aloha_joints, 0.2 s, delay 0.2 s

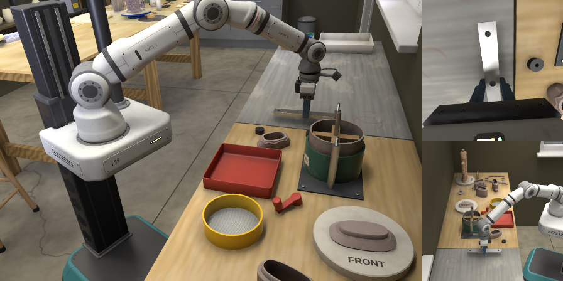R joints -56 60 61 0 59 33, 456 579 39, 0 0 -100, 39 -92 0, 32. Torso joints 481. Base. Camera 960 -452 594, -60 62 -51, 75 66 -6
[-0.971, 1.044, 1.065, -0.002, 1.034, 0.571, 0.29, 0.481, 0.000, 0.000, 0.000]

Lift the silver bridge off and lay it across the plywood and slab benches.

[-0.971, 1.076, 1.065, -0.001, 1.000, 0.568, 0.20, 0.481, 0.000, 0.000, 0.000]
